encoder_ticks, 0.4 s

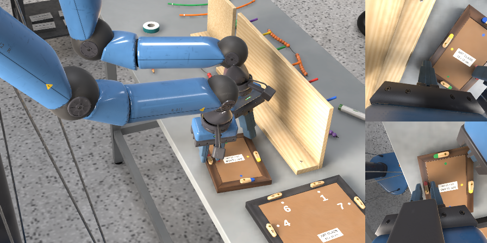R joints -45 30 50 15 -78 -81, 420 199 33, -14 22 -97, 84 54 0, 24. L joints 17 1 91 6 -78 128, 487 314 31, 27 -3 -96, -55 -82 -13, 0. Torso joints 819. Base. Camera 709 -818 946, -26 75 -61, 94 33 0
1540,2393,2616,2219,1165,1129,24,2238,2061,3083,2115,1162,3505,0,819,0,0,2048

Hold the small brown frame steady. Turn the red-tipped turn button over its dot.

1541,2397,2607,2219,1172,1126,0,2238,2065,3062,2115,1177,3504,0,818,0,0,2048
